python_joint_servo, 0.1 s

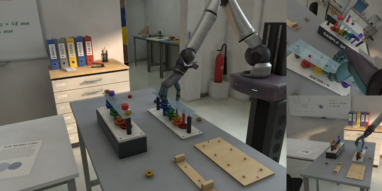R joints 55 34 36 119 48 2 -75, 494 -116 122, -1 9 -100, 100 -1 -1, 45, tips 15 16 124, 20 76 125, 4 76 125, -12 77 122, -28 73 109. Torso joints 753. Base. Camera 1068 787 532, -39 -86 -34, -90 43 -4
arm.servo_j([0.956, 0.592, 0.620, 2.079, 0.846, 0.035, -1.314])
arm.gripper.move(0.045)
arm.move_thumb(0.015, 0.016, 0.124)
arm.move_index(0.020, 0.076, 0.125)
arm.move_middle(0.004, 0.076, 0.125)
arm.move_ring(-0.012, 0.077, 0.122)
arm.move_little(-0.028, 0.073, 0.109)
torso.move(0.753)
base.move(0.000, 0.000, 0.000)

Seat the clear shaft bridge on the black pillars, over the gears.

arm.servo_j([0.959, 0.594, 0.626, 2.083, 0.846, 0.030, -1.314])
arm.gripper.move(0.030)
arm.move_thumb(0.016, 0.031, 0.122)
arm.move_index(0.021, 0.069, 0.124)
arm.move_middle(0.005, 0.072, 0.124)
arm.move_ring(-0.012, 0.076, 0.121)
